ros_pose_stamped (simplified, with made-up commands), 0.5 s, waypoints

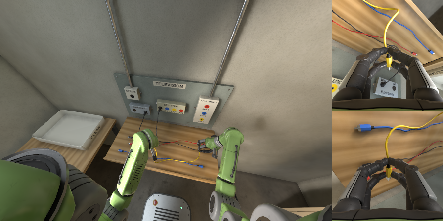R 451 -171 96, 7 43 -90, 6 90 43, 0, tips 18 -4 146, 18 5 147, -18 13 146, -18 -10 145. L 390 145 184, 37 6 -93, -49 86 -13, 0, tips 19 6 146, 18 -7 148, -18 -8 145, -18 16 145. Base. Head 9 48. Camera 109 12 824, 66 11 -74, 16 -99 0
right_pose: {position: {x: 0.4513, y: -0.1707, z: 0.0963}, orientation: {x: 0.037, y: 0.975, z: 0.220, w: 0.025}}
right_gripper: {position: 0.0000}
right_thumb: {thumb_x: 0.0182, thumb_y: -0.0044, thumb_z: 0.1461}
right_index: {index_x: 0.0184, index_y: 0.0052, index_z: 0.1465}
right_middle: {middle_x: -0.0184, middle_y: 0.0132, middle_z: 0.1455}
right_ring: {ring_x: -0.0184, ring_y: -0.0101, ring_z: 0.1450}
left_pose: {position: {x: 0.3904, y: 0.1453, z: 0.1839}, orientation: {x: -0.263, y: 0.946, z: -0.019, w: 0.188}}
left_gripper: {position: 0.0000}
left_thumb: {thumb_x: 0.0185, thumb_y: 0.0057, thumb_z: 0.1464}
left_index: {index_x: 0.0184, index_y: -0.0072, index_z: 0.1477}
left_middle: {middle_x: -0.0184, middle_y: -0.0078, middle_z: 0.1455}
left_ring: {ring_x: -0.0184, ring_y: 0.0157, ring_z: 0.1449}
base: {forward: 0.0000, left: 0.0000, turn_left: 0.000}
head: {pan: 0.159, tilt: 0.839}

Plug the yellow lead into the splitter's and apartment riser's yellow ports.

right_pose: {position: {x: 0.4910, y: -0.1719, z: 0.1476}, orientation: {x: 0.003, y: 0.904, z: 0.426, w: 0.029}}
right_thumb: {thumb_x: 0.0182, thumb_y: 0.0303, thumb_z: 0.1194}
right_index: {index_x: 0.0184, index_y: -0.0412, index_z: 0.1054}
right_middle: {middle_x: -0.0184, middle_y: -0.0327, middle_z: 0.1108}
right_ring: {ring_x: -0.0184, ring_y: 0.0340, ring_z: 0.1097}
left_pose: {position: {x: 0.4372, y: 0.0468, z: 0.2334}, orientation: {x: -0.077, y: 0.985, z: -0.041, w: 0.149}}
left_thumb: {thumb_x: 0.0185, thumb_y: -0.0297, thumb_z: 0.1205}
left_index: {index_x: 0.0184, index_y: 0.0415, index_z: 0.1040}
left_middle: {middle_x: -0.0184, middle_y: 0.0369, middle_z: 0.1082}
left_ring: {ring_x: -0.0184, ring_y: -0.0300, ring_z: 0.1126}
head: {pan: 0.161, tilt: 0.837}
